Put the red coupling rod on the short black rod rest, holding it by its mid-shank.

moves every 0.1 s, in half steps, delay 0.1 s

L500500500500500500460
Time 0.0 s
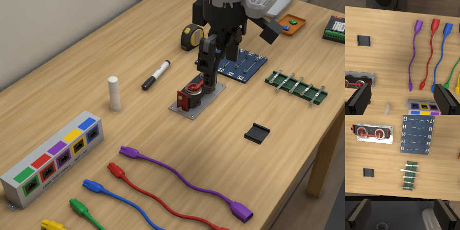C542 R561613494500600500551500586086e639538499 L521626417500600500449500414085e561536350

L500506510500490500460
L499514526500476500460
L498522544500466500500
L499528558500464500460e473512548
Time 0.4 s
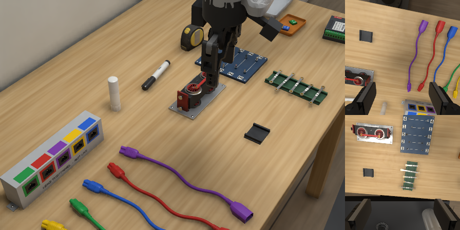C542 R561613494500600500551500586086e639538499 L521628421500600500460500408067e559537351

L498534567500464500461
L499536568500464500500
L498534567501464502500
L499534568501466502500
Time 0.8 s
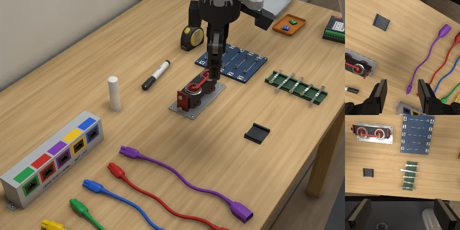C542 R561613493500600500551500586086e639538499 L521635435501600499488499401044e552540363

L498536567501464502500
L499538568500464500500
L501536567501466502500
L499538566501464502500
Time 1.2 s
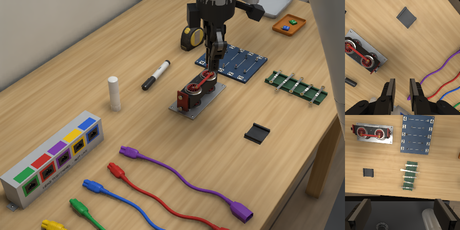C542 R561613494500600500551500586086e639538499 L520643450500600499516499401021e546546376

L498538564503464500500
L497540565503464500500
L497540562501464502500
L500544563500466500500
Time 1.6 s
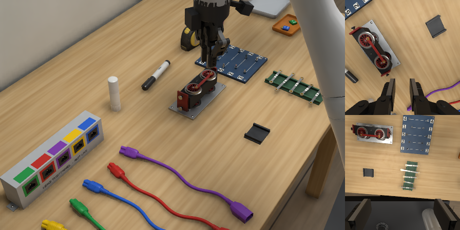C542 R561613493500600500551500586086e639538499 L520652465500600500543500410021e543553390

L499548558500466500500
L498550557501464502500
L499550548501464502500
L499546536503464500500
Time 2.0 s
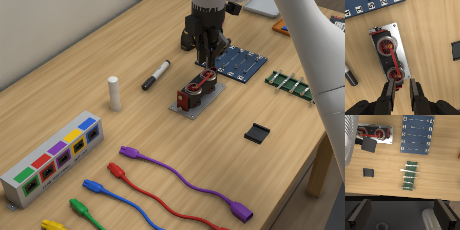C542 R561613494500600500551500586086e639538499 L520662477500600499566499425021e542563404

L498540521503468500500
L500528510501476502500
L501516504500486500500
hold
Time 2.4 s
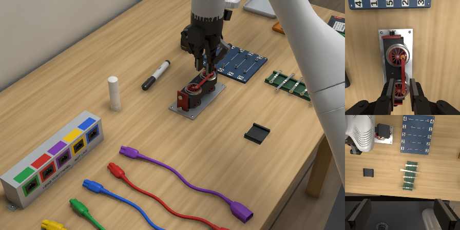C542 R561613494500600500551500586086e639538499 L520670482500600499581500441021e543568410

L497502500
hold
hold
L500510497
L501528494
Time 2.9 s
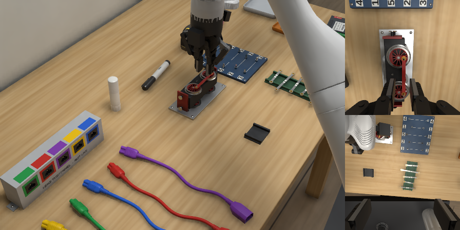C542 R561613494500600500551500586086e639538499 L519671482500600500581500442021e542568410

L499536496
L499530498
L500514500
hold
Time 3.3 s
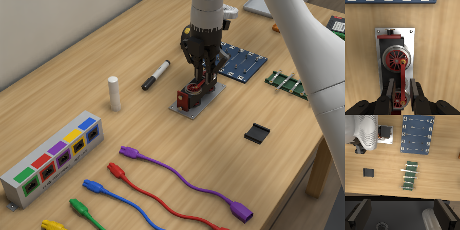C542 R561613494500600500551500586086e639538499 L519677481500600500581500442021e542570411

L500500500
L500500500501500502479
hold
hold
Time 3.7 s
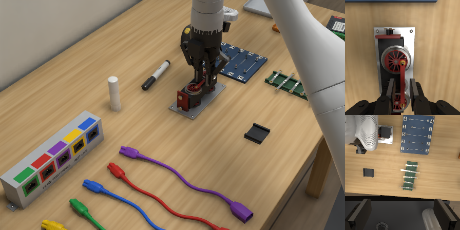C542 R561613494500600500551500586086e639538499 L519678481500600500581500442021e542569411

hold
L500500500
hold
hold
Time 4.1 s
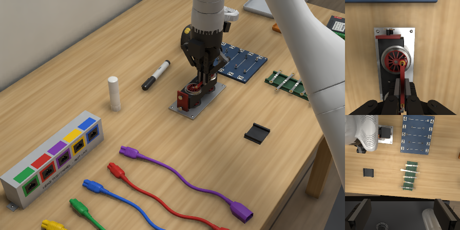C542 R561613494500600500551500586086e639538499 L520678481500600500581500442005e542569411

hold
L500496500
L500490500
L500482500
L502476499
L512476489
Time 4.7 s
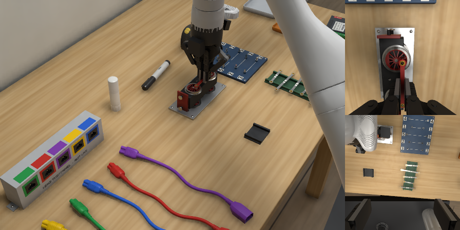C542 R561613494500600500551500586086e639538499 L519676481499600500581501442005e542569410

L527480472
L547488449
L565494431
L574504422
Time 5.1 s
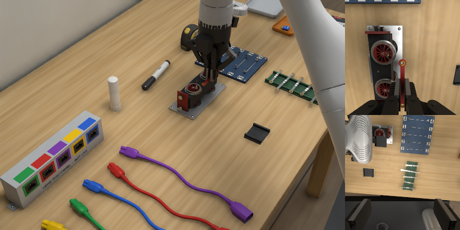C542 R561613494500600500551500586086e639538499 L525671475500600500581500442005e546562405

L572514423
L569528423499500498500e537464459
L565536431
L552548443
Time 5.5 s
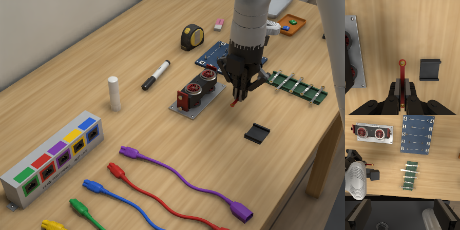C542 R561613494500600500551500586086e639538499 L541675458500600500581500442005e554551393

L539554458
L522548476
L510538490
L503520498
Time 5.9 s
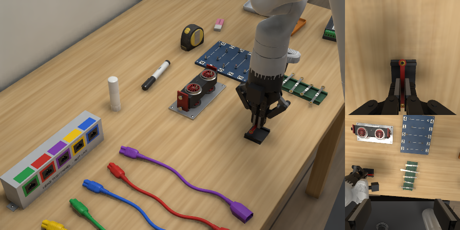C542 R561613493500600500551500586086e639538499 L550686448500600500581500442005e557550393

hold
L498498501
hold
hold
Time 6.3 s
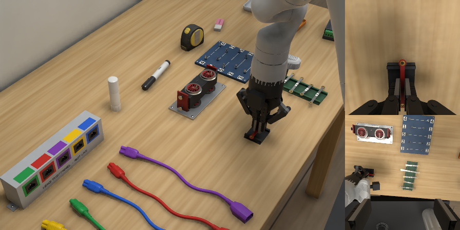C542 R561613494500600500551500586086e639538499 L550688448500600500581500441005e557551394

hold
L500508500
L498514501500498500500
L498514501
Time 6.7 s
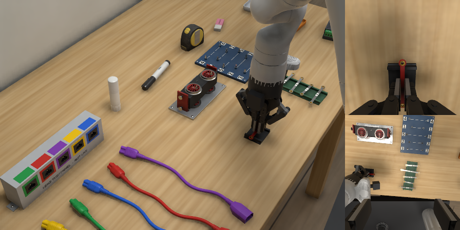C542 R561613494500600500551500586086e639538499 L550689448500600500581500442005e556551395

L500508503
hold
hold
L499500498500500500528
hold
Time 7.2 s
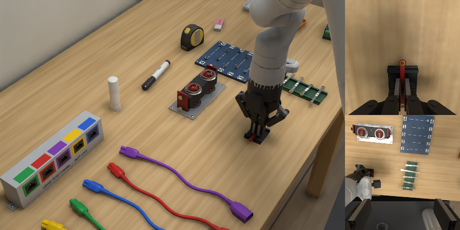C542 R561613494500600500551500586086e639538499 L550691448500600500582500442005e556552396

hold
hold
hold
hold
hold
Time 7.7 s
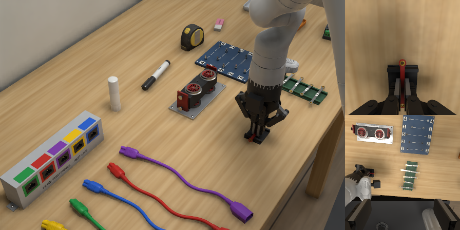C542 R561613494500600500551500586086e639538499 L550691448500600500582500442005e556552396

hold
hold
hold
L501498502
L500480500
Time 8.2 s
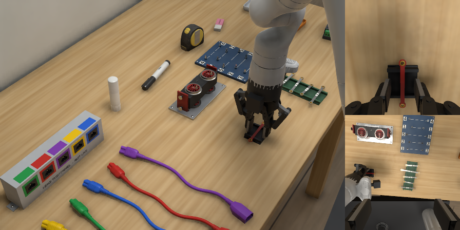C542 R561613494500600500551500586086e639538499 L550691448500600500582500442034e556552396

L500454500
L498424501
L501406502
L501404502
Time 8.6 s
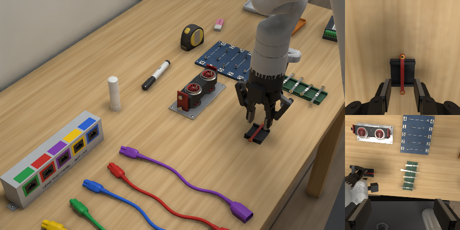C542 R561613494500600500551500586086e639538499 L550681448500600500582500442034e558548390

L500422500
L499456498
hold
hold
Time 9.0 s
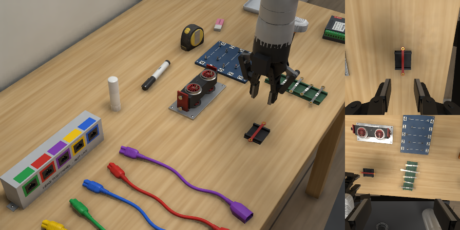C542 R561613493500600500551500586086e639538499 L550664448500600501582501442034e561543381

hold
hold
hold
hold
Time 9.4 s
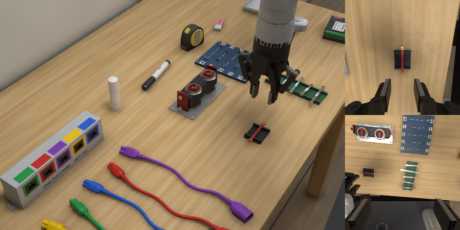C542 R561613494500600500551500586086e639538499 L550665448500600500582500442034e561544382

hold
hold
hold
hold
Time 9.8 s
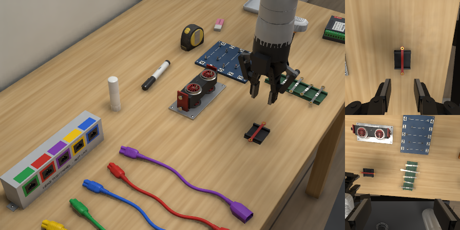C542 R561613494500600500551500586086e639538499 L550665448500600500582500442034e561544382

hold
hold
hold
hold
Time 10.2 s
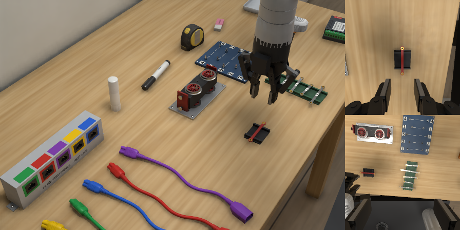C542 R561613494500600500551500586086e639538499 L550665448500600500582500442034e561544382

done
